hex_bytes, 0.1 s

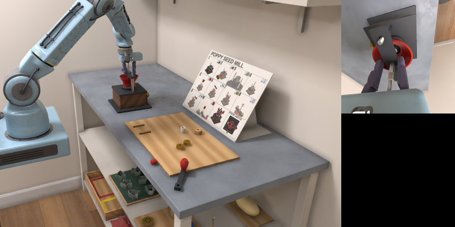R -199 475 1553, 1 100 0, -91 1 -41, 33. Camera 644, 1 40 92, 100 -2 0

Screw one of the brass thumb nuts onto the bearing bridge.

7FC80C7E78008008006E7
